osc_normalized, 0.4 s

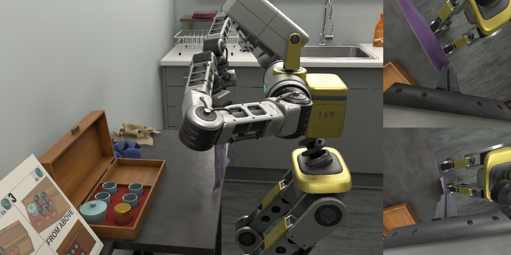R 246 -72 1000, -18 0 -98, -98 0 18, 2. L 247 120 1001, -21 -10 -97, -70 71 8, 2. Base. Camera 178 1212 1452, 13 -91 -38, -99 -13 -3

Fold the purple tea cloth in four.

[0.210, 0.000, -0.135, -0.001, -0.098, 0.003, 0.99, 0.211, 0.000, -0.132, -0.001, -0.070, -0.005, 1.00, 0.000, 0.000, 0.000]
